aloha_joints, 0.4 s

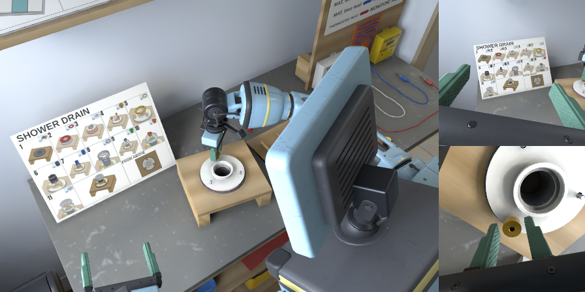R joints 121 11 -85 62 -90 96 -157, 614 -67 963, 1 0 -100, -48 88 -1, 35. L joints 35 47 47 143 -102 71 -7, 414 373 1180, 93 -36 -7, -36 -88 -29, 110. Torso joints 389. Base. Camera 18 448 1910, 49 -43 -76, -67 -74 -1
[0.608, 0.823, 0.828, 2.501, -1.773, 1.244, -0.128, 1.00, 2.117, 0.193, -1.490, 1.089, -1.573, 1.674, -2.744, 0.32, 0.389, 0.000, 0.000, 0.000]

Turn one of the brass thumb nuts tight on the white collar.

[0.608, 0.822, 0.829, 2.501, -1.772, 1.244, -0.128, 1.00, 2.117, 0.193, -1.490, 1.092, -1.573, 1.674, -2.739, 0.00, 0.389, 0.000, 0.000, 0.000]
